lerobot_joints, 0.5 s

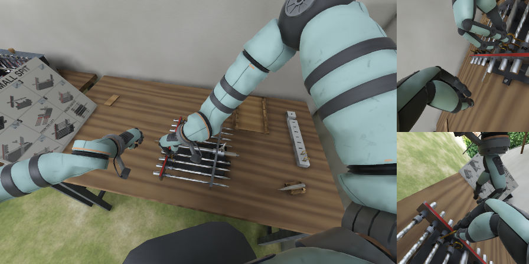R joints 117 33 -135 114 -15 -21 141, 417 -7 126, 6 6 -100, 42 90 8, 0, tips 10 34 105, 18 42 105, 4 43 105. L joints 56 55 -67 122 38 -66 63, 476 99 141, 35 5 -93, -70 67 -23, 3, tips 13 -32 105, 18 -47 105, 3 -47 105. Torso joints 290. Base. Camera 111 -19 613, 60 -18 -78, -25 -97 2
{"right_j1.pos": 116.9, "right_j2.pos": 32.8, "right_j3.pos": -135.0, "right_j4.pos": 113.8, "right_j5.pos": -14.8, "right_j6.pos": -20.7, "right_j7.pos": 141.4, "right_grip.pos": 0, "right_thumb_x.pos": 9.7, "right_thumb_y.pos": 34.4, "right_thumb_z.pos": 104.9, "right_index_x.pos": 17.7, "right_index_y.pos": 41.7, "right_index_z.pos": 105.2, "right_middle_x.pos": 4.0, "right_middle_y.pos": 43.2, "right_middle_z.pos": 104.8, "left_j1.pos": 55.6, "left_j2.pos": 55.3, "left_j3.pos": -67.0, "left_j4.pos": 122.3, "left_j5.pos": 38.2, "left_j6.pos": -65.6, "left_j7.pos": 63.4, "left_grip.pos": 3, "left_thumb_x.pos": 12.8, "left_thumb_y.pos": -31.7, "left_thumb_z.pos": 104.7, "left_index_x.pos": 17.8, "left_index_y.pos": -46.7, "left_index_z.pos": 105.0, "left_middle_x.pos": 3.4, "left_middle_y.pos": -47.5, "left_middle_z.pos": 105.1, "t1.pos": 290.3, "forward.pos": 0.0, "left.pos": 0.0, "turn_left.pos": 0.0}

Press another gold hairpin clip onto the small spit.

{"right_j1.pos": 110.7, "right_j2.pos": 38.2, "right_j3.pos": -130.8, "right_j4.pos": 117.1, "right_j5.pos": -15.9, "right_j6.pos": -29.9, "right_j7.pos": 136.9, "right_grip.pos": 0, "right_thumb_x.pos": 14.3, "right_thumb_y.pos": 42.4, "right_thumb_z.pos": 102.3, "right_index_x.pos": 17.2, "right_index_y.pos": 39.9, "right_index_z.pos": 104.4, "right_middle_x.pos": 3.6, "right_middle_y.pos": 41.6, "right_middle_z.pos": 104.1, "left_j1.pos": 55.7, "left_j2.pos": 55.4, "left_j3.pos": -66.9, "left_j4.pos": 122.5, "left_j5.pos": 38.4, "left_j6.pos": -65.8, "left_j7.pos": 63.5, "left_grip.pos": 4, "left_thumb_x.pos": 13.6, "left_thumb_y.pos": -31.7, "left_thumb_z.pos": 104.6, "left_index_x.pos": 17.8, "left_index_y.pos": -46.8, "left_index_z.pos": 105.0, "left_middle_x.pos": 3.3, "left_middle_y.pos": -46.8, "left_middle_z.pos": 105.5, "t1.pos": 289.0, "forward.pos": 0.0, "left.pos": 0.1, "turn_left.pos": 0.0}
